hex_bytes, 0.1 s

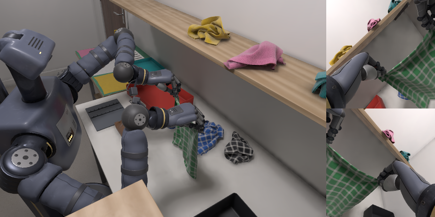R 110 471 505, 55 82 15, 74 -56 37, 0, tips 16 47 122, 18 57 126, 4 51 124, -13 48 121, -27 50 109. L 57 477 700, 55 82 15, -82 56 -8, 0, tips 13 -42 126, 24 -46 124, 6 -51 126, -10 -43 56, -22 -42 51. Base. Camera 1588, 1 62 78, 100 -1 0

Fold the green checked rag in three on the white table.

86180D7B07DC7E280BFFF80080080080080080080080080080080080080080080077C80D7C680E811813FF9800800800800800800800800800800800800800800800800800800
